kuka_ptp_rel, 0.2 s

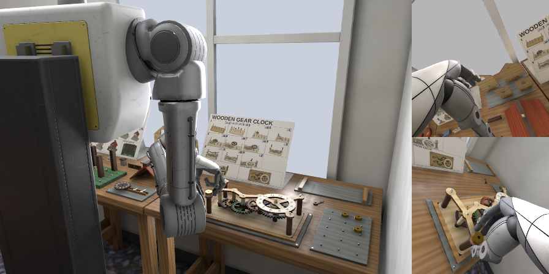R joints -6 3 -38 111 -40 -109 89, 403 -185 96, -1 0 -100, 42 -91 0, 29, tips 15 28 134, 26 73 135, 7 73 135, -11 43 71. L joints 80 66 -88 123 47 -65 88, 650 204 369, 0 0 -100, -100 0 0, 104, tips 9 10 133, 25 -112 135, 6 -113 135, -11 -113 131. Torso joints 911. Base. Camera -565 -525 607, 90 32 -29, 33 -94 -2

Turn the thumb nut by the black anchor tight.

R: PTP_REL {A1 -1.43, A2 10.62, A3 -4.71, A4 6.96, A5 7.75, A6 11.23, A7 -11.55}
R: GRIP(29.6)
L: PTP_REL {A1 -0.06, A2 -0.05, A3 -0.03, A4 -0.08, A5 -0.07, A6 0.04, A7 0.00}
